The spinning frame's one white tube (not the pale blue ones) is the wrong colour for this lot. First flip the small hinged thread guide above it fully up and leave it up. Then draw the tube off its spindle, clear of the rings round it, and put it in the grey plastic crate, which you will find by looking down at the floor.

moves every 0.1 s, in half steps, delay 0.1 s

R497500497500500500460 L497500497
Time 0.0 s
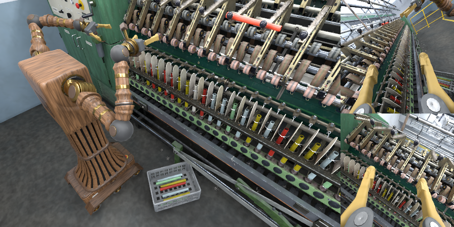C545 R463589472539507592591482463100e439641368 L389610544589507456456534417100e262602571

R501502499500500500460
R507512501499502501460
R520532509496504504460
R534552514493506510460
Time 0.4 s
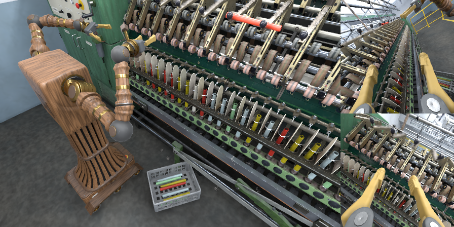C545 R465591473540508591591483462040e439641368 L389610544589507456456534417100e262602571

R548576523490508513460
R562594529487510515500
R569608533486512517500
R573614534484514518500 L494496497
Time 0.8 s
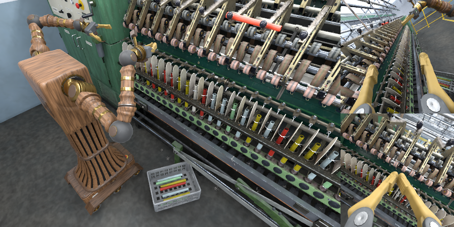C545 R474605478543517589590487459000e439642368 L389610544589507456456534417100e262602571

R573616534484514518500
R573614534486514517500
R573616534486516517500 L497498497
R573616534486516517500
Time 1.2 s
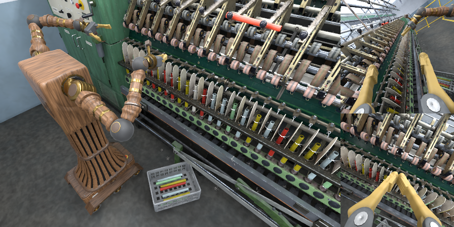C545 R486624484547529583588493453000e440640369 L389610544589507456456534417100e261602570

R573616534484516518500
R573614534486516517500
R573614534484516515500
R573614534484516515500
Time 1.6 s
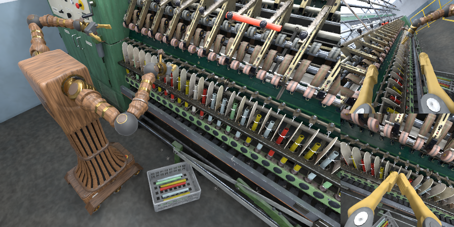C545 R499643490551541576584497446000e445636375 L389610544589507456456534417100e262602571

R575614536484518515500
R575614536486518517500
R569608533486518514500
R561598530487516513500
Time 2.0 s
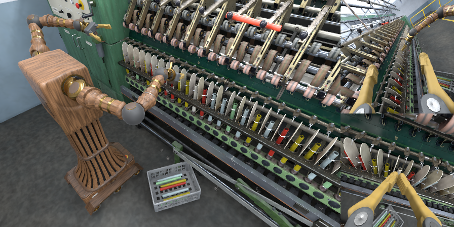C545 R511662496553552567579499438000e452630386 L389610544589507456456534417100e262602571

R548576523490512510500e542488596
R534554517493510507500e532490581
R521532510e525496565
hold
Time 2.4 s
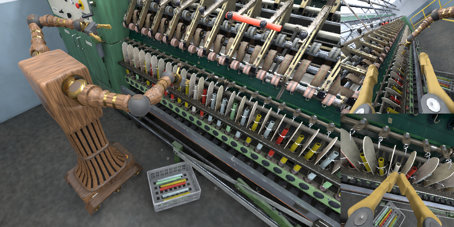C545 R518673500555557561575500434000e456629394 L389610544589507456456534417100e262602570

hold
hold
hold
hold
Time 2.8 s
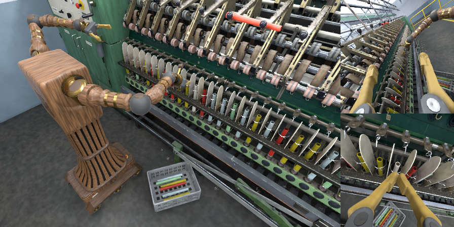C545 R519674500555557561574500433000e456629395 L389610544589507456456534417100e262602571

hold
R494496497
R493496496
hold
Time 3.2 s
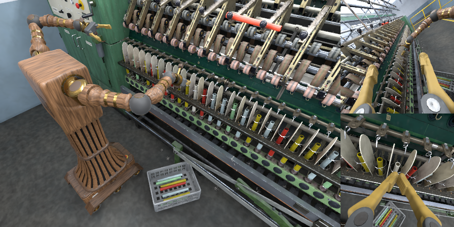C545 R519673500555557561574500433000e456629395 L389610544589507456456534417100e262602571

hold
hold
R499500499
R504502504503500497500
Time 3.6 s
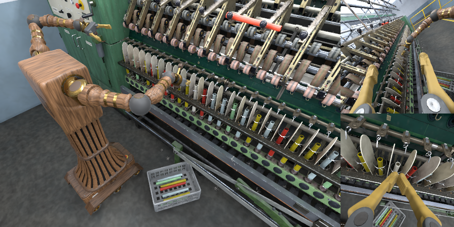C545 R519673500555557561574500433000e456629395 L389610544589507456456534417100e262602571

R513504510507500496500
R528510526511500492500
R544512539517500486500
R555516550521500482500
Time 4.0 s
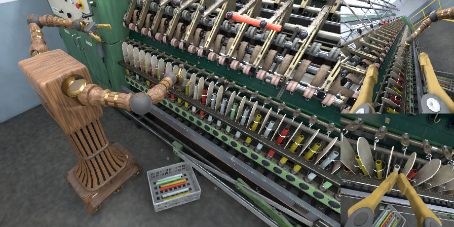C545 R523674504557552564574500433000e457630398 L389610544589507456456534417100e262602571

R558514556524500479500
R555508558527500476500
R550500557528500475500
R542488548528500475500
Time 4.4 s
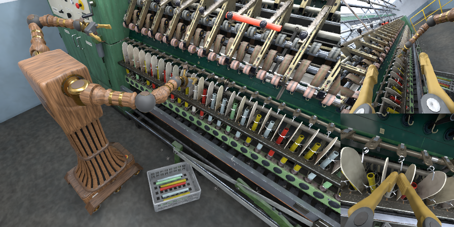C545 R533676513563535570574500433000e460638407 L389610544589507456456534417100e261602571

R532476536526500478500
R521460521523500480500
R514448511520502483500
R510442510517502486500
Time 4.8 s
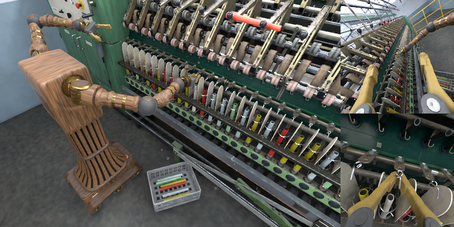C545 R538671519565518573575500433000e460647412 L389610544589507456456534417100e262602571

R511440511514502489500
R513444516510500490500
R515450519507500493500
R518460519
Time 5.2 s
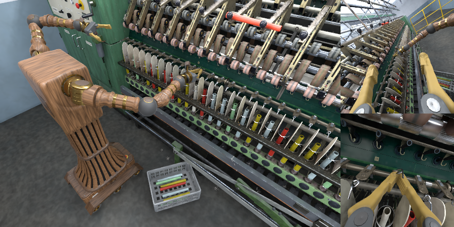C545 R540662521567510574574500433000e461648414 L389610544589507456456534417100e262602571

R517470520
R514480517
R511484514
R507490510
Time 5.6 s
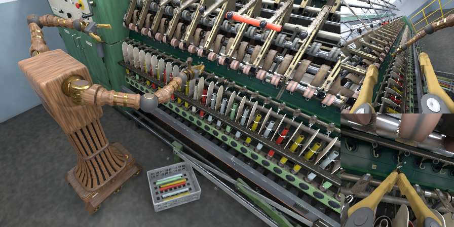C545 R543658525567509574574500433000e461646419 L389610544589507456456534417100e262602571

R504494507
hold
hold
hold
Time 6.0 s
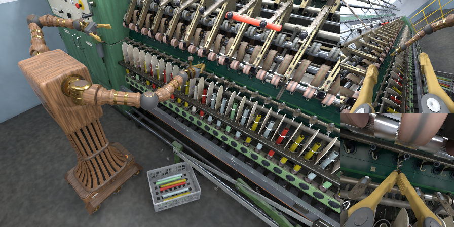C545 R544658526567509574574500433000e461646420 L389610544589507456456534417100e262602571

L497498500
hold
hold
R492500491
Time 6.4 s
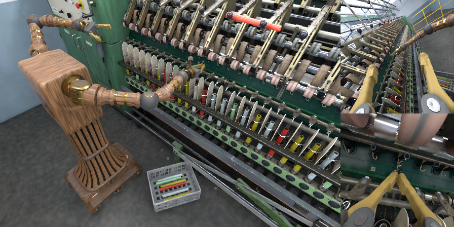C545 R544658526567509574574500433000e461646420 L389610544589507456456534417100e262602571

R482502481
R465506462
R451510442500498500526
R438524429
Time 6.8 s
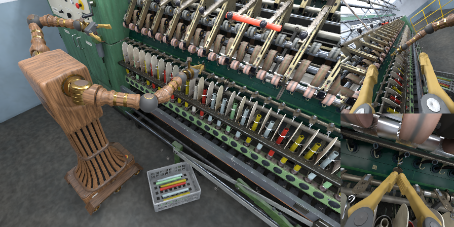C545 R540659521567509574574500433000e461647414 L389610544589507456456534417100e261602571

R436540426501494499500
R437562430503492497500
R445580439503492497500
R459596456506492497500
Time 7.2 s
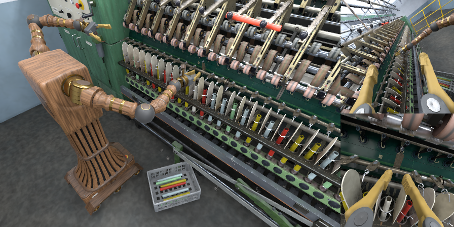C545 R530667511564508576576500436026e457653400 L389610544589507456456534417100e262602571

R475604472506492497500
R487608484506492497500
R496606487503494497500e459630549
R496586487503496497500e464604549
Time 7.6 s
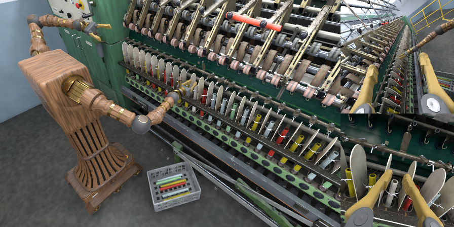C545 R528683508560504580580500440026e451670399 L389610544589507456456534417100e262602571

R494562489e478566544
R493538493501498499500e491536537
Re497524534
hold
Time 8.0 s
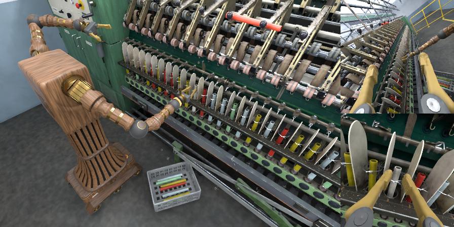C545 R528692507559503581581500441026e448676401 L389610544589507456456534417100e261602570

hold
hold
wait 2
R493492501
R497490506499502499500
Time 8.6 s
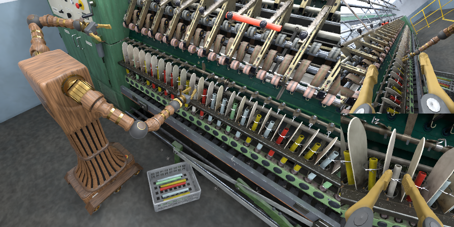C545 R528693507559503581581500441026e447677401 L389610544589507456456534417100e261602570

R500490508499504499500
R500492511
R497492511
R497490511
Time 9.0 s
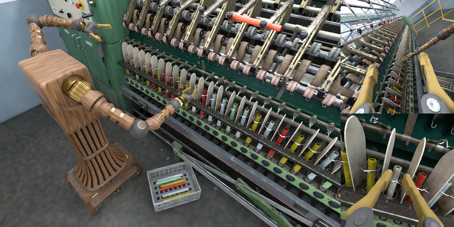C545 R529692509560503580580500440026e448677404 L389610544589507456456534417100e262602570

R499492510
R500492511
R499494510e504512547
R499494510e508504545
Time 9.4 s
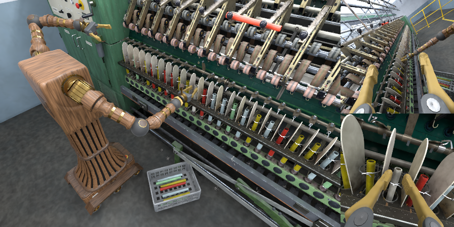C545 R530692511560503580580499440026e449678406 L389610544589507456456534417100e261602570

R499494510
R497494511501500501500
R497496511
R497494511
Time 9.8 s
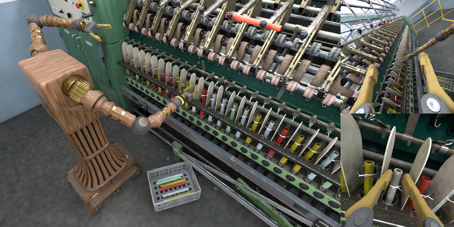C545 R532693513560503580580500440026e450677409 L389610544589507456456534417100e261602571

R497494508
R497494508
R497494508
R497494508
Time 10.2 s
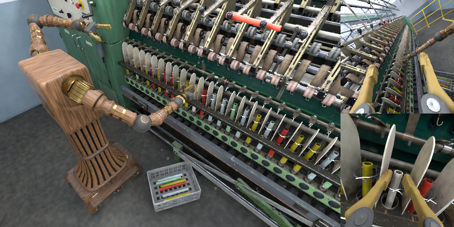C545 R534692515560503580580500440026e451675411 L389610544589507456456534417100e261602570

R496494507
hold
hold
R487494498499500501474
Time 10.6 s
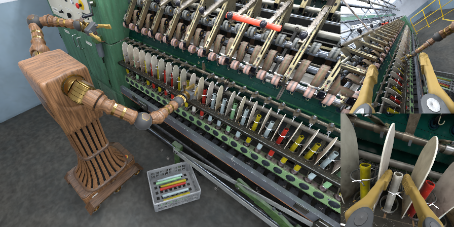C545 R535692516560503580580500440026e452674413 L389610544589507456456534417100e261602570

hold
hold
R486496497500500500500
hold
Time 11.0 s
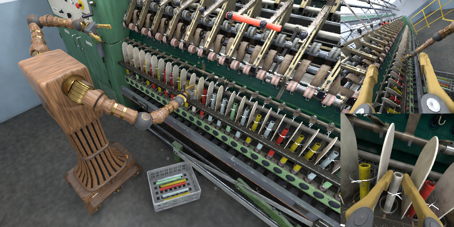C545 R535692516560504580580500440021e452673413 L389610544589507456456534417100e261602571

hold
hold
R487492498
R487486498e507492524
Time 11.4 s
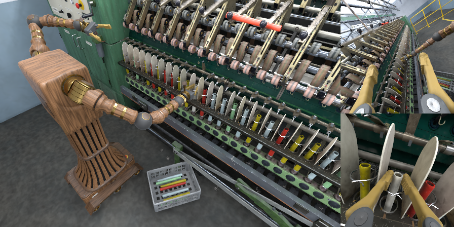C545 R535692516560504580580500440021e452673413 L389610544589507456456534417100e261602571

R486468497e510486518
R487448498e513478516
R490426499e518464513
R490412501
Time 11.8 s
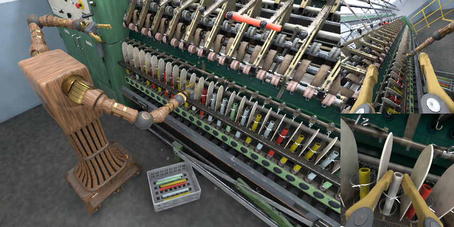C545 R535687516560504580580500440021e454669411 L389610544589507456456534417100e262602570

R492402500
R493396499
R494396497500502500500
R496394499
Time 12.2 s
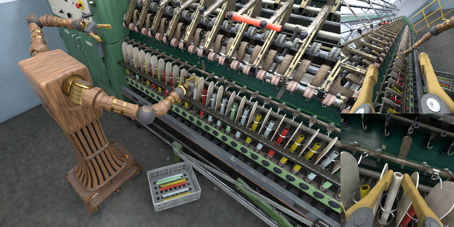C545 R535672517560504580580500440021e458655408 L389610544589507456456534417100e262602571

R494394494501502499500
R492398491503500497500
R487400487506500494500
R485404484507500493500
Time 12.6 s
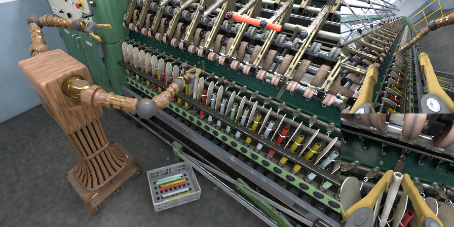C545 R534656516561502579579500439021e459643405 L389610544589507456456534417100e262602571

R482408484509500492500
R482412481509500492500
R480420480509500492500
R478426477507500493500
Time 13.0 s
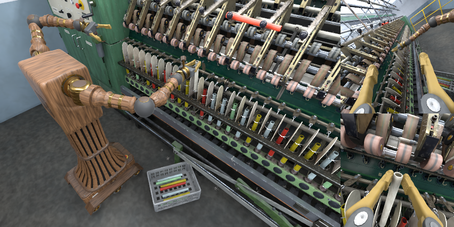C545 R532642513561496579579499439021e458638401 L389610544589507456456534417100e262602571

R471438470
R462450459501500499500
R451470447496500501500
R445488439490500504500
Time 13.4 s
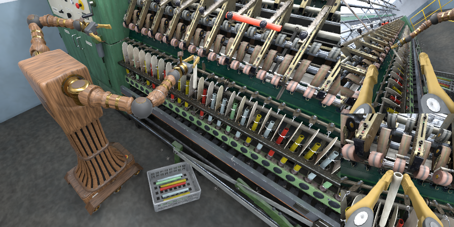C545 R527634508561494579579499439021e456635394 L389610544589507456456534417100e262602571

R448514436480502503500
R458538437472506500500
R469562443463508497500
R479576448459510495500
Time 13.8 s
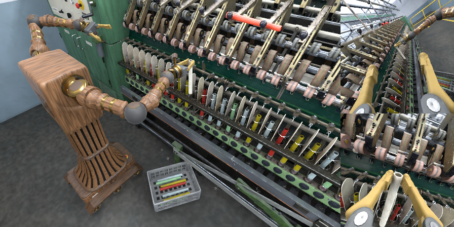C545 R520639498563505577577491437021e451633384 L389610544589507456456534417100e262602571

R483584449456510493500
R485588450453510493500
R483586449453510493500
R482584448453508493500
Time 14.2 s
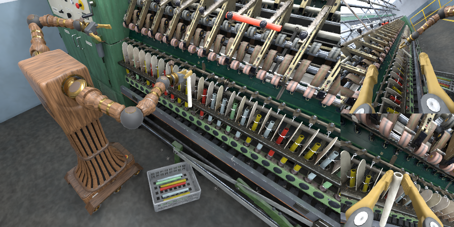C545 R517653491568520570573472437021e448635379 L389610544589507456456534417100e262602571

R481580446453506495500
R481578443453504495500
R479576442452502497500
R478576440453502498500
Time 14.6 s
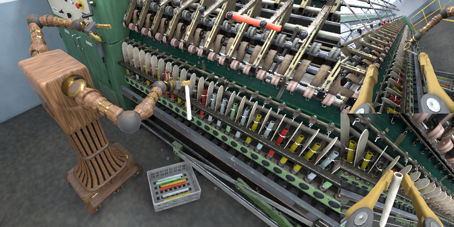C545 R514666482571535561570454445021e446638375 L389610544589507456456534417100e262602571

R476574442452500500500
R478574440452500500500
R476572442452500500500
R475570440453500498500
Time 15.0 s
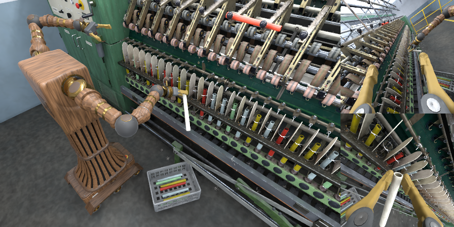C545 R511678473571550549569441459021e443640373 L389610544589507456456534417100e262602571

R471568439452498500500
R468564439453494501500
R467562438453492504500
R465560436455490505500
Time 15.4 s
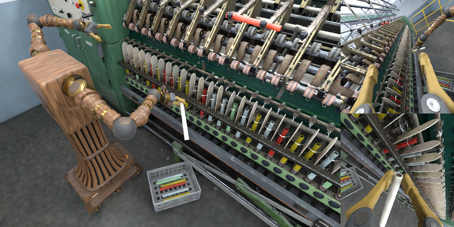C545 R507689464570561537570432477021e441642370 L389610544589507456456534417100e262602571

R462558436453490507500
R462558436453490507500
R462556436453488507500
R462556436455488505500
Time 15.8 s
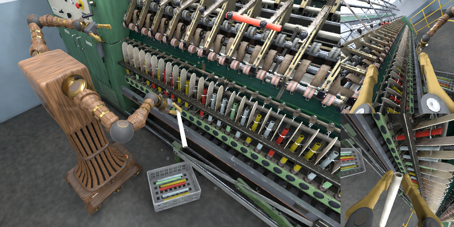C545 R501699454566571523573432499021e439643368 L389610544589507456456534417100e262602571

R462554436456488507500
R459552439456486507500
R459548442458482508500
R458544446459478510500
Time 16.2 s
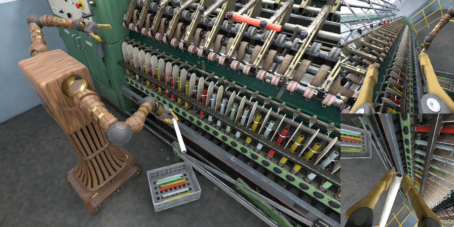C545 R495708444563577510575437522021e437644366 L389610544589507456456534417100e262602571

R459542447462476510500
R458542449462474510500
R458540449462474510500
R458540449462474510500
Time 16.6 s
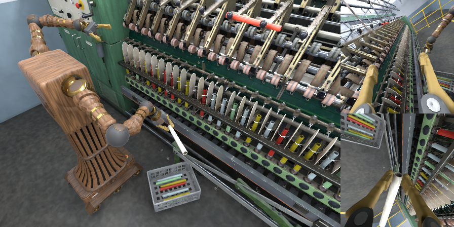C545 R488715437558582501573448545021e435645364 L389610544589507456456534417100e262602571

R459538453462474510500
R461538454463472508500
R464536463466468508500
R465534467469466505500
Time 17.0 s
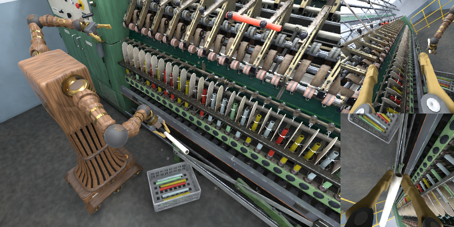C545 R482721430554584493566463565021e434644364 L389610544589507456456534417100e262602571

R468532473472464505500
R470530476473462504500
R473530479475462505500
R473530479475462505500
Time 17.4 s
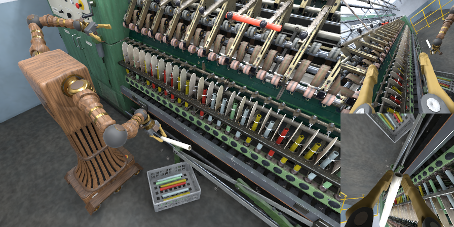C545 R478727426554584491552476582021e434644363 L389610544589507456456534417100e262602571

R473530481476460504500
R475530483476460504500
R479530487476460504500
R484530493476460504500
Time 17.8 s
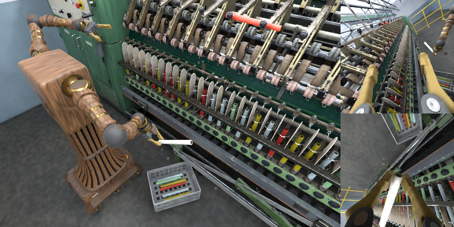C545 R474732424554584491532489594021e434643364 L389610544589507456456534417100e262602571

R489530497475460505500
R492528500475460505500
R492528500473462504500
R492528500475462503500
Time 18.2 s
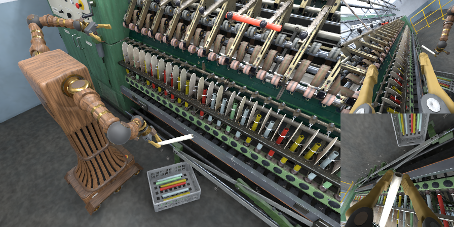C545 R473737424553584491510504599021e438643367 L389610544589507456456534417100e262602571

R493526501476462504500
R493526501477462503500
R494522500482468504500
R494516500486476503500
